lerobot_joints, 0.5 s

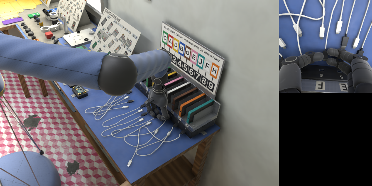R joints 93 57 -118 92 -63 0 34, 757 -498 7, 3 1 -100, -3 100 1, 9, tips 0 -17 158, 15 14 160, -15 14 160. Torso joints 717. Base. Camera 107 -1206 1001, 45 60 -66, 81 -59 1
{"j1.pos": 93.3, "j2.pos": 56.7, "j3.pos": -118.3, "j4.pos": 92.1, "j5.pos": -62.7, "j6.pos": 0.3, "j7.pos": 33.7, "grip.pos": 6, "thumb_x.pos": 0.0, "thumb_y.pos": -17.1, "thumb_z.pos": 158.4, "index_x.pos": 15.2, "index_y.pos": 14.3, "index_z.pos": 160.1, "middle_x.pos": -15.2, "middle_y.pos": 14.2, "middle_z.pos": 160.2, "t1.pos": 716.7, "forward.pos": 0.0, "left.pos": 0.0, "turn_left.pos": 0.0}

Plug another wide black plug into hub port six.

{"j1.pos": 93.0, "j2.pos": 56.6, "j3.pos": -118.1, "j4.pos": 91.9, "j5.pos": -62.5, "j6.pos": 0.1, "j7.pos": 33.6, "grip.pos": 9, "thumb_x.pos": 0.0, "thumb_y.pos": -20.2, "thumb_z.pos": 158.5, "index_x.pos": 15.2, "index_y.pos": 17.3, "index_z.pos": 160.1, "middle_x.pos": -15.2, "middle_y.pos": 17.1, "middle_z.pos": 160.1, "t1.pos": 717.3, "forward.pos": -0.1, "left.pos": 0.0, "turn_left.pos": 0.0}
